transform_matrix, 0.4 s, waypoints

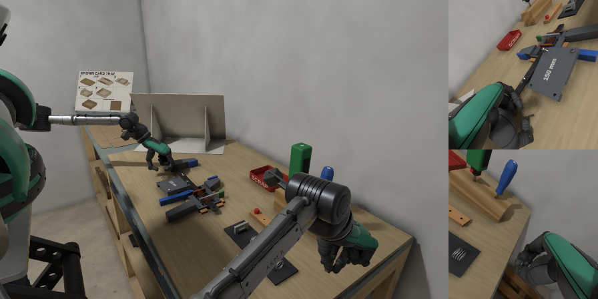R 546 -439 123, 0 1 -100, 100 0 0, 0, tips 15 41 124, 23 50 125, 6 50 125, -10 41 61, -21 40 54. L 459 236 33, -4 -6 -100, -85 53 0, 9, tips 18 -30 107, 18 -64 108, 6 -44 74, -10 -40 66, -22 -39 60. Base. Camera 188 -630 508, 50 77 -40, 84 -54 0
right matrix: -0.002 1.000 -0.003 0.546 1.000 0.002 0.005 -0.439 0.005 -0.003 -1.000 0.123; gripper: 0.000; thumb: 0.015 0.041 0.124; index: 0.023 0.050 0.125; middle: 0.006 0.050 0.125; ring: -0.010 0.041 0.061; little: -0.021 0.040 0.054
left matrix: -0.526 -0.850 -0.037 0.459 -0.848 0.527 -0.062 0.236 0.072 -0.001 -0.997 0.033; gripper: 0.009; thumb: 0.018 -0.030 0.107; index: 0.018 -0.064 0.108; middle: 0.006 -0.044 0.074; ring: -0.010 -0.040 0.066; little: -0.022 -0.039 0.060
base: 0.000 0.000 0.000

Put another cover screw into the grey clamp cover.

right matrix: -0.003 1.000 -0.003 0.546 1.000 0.003 0.005 -0.439 0.005 -0.003 -1.000 0.123; thumb: 0.015 0.044 0.124; index: 0.023 0.048 0.125; middle: 0.006 0.049 0.124
left matrix: -0.566 -0.823 -0.046 0.459 -0.821 0.567 -0.064 0.237 0.079 0.001 -0.997 0.011; little: -0.021 -0.039 0.059
